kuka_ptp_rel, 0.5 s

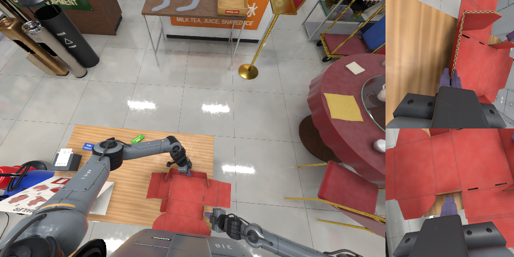R joints -11 52 -77 112 -3 -31 -4, 39 -101 881, 1 48 -88, 100 -3 0, 0. L joints 45 20 -100 72 -54 1 47, 253 33 856, -43 -34 -84, -90 7 44, 7. Torso joints 661. Base. Head 6 69. Camera 216 5 1768, 36 4 -93, 10 -100 0

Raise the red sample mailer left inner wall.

R: PTP_REL {A1 -1.47, A2 11.20, A3 1.70, A4 -5.30, A5 -0.34, A6 17.09, A7 1.40}
R: GRIP(0.5)
L: PTP_REL {A1 0.01, A2 -0.07, A3 0.01, A4 -0.08, A5 0.00, A6 0.02, A7 -0.01}
L: GRIP(0.0)
